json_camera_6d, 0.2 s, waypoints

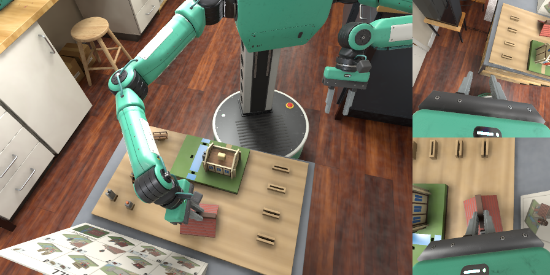R -22 226 803, 52 53 67, -13 82 -55, 13. L 393 -84 819, -5 91 41, -97 -14 20, 40. Camera 848, -9 -56 -82
{"right": {"position": [-0.022, 0.226, 0.803], "rotation": [0.847, -0.199, -0.493, -0.129, 0.823, -0.554], "gripper": 0.013}, "left": {"position": [0.393, -0.084, 0.819], "rotation": [-0.243, 0.386, -0.890, -0.969, -0.142, 0.203], "gripper": 0.040}}

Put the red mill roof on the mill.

{"right": {"position": [-0.023, 0.211, 0.786], "rotation": [0.847, -0.199, -0.492, -0.129, 0.822, -0.555], "gripper": 0.000}, "left": {"position": [0.393, -0.084, 0.820], "rotation": [-0.243, 0.386, -0.890, -0.969, -0.142, 0.202], "gripper": 0.040}}
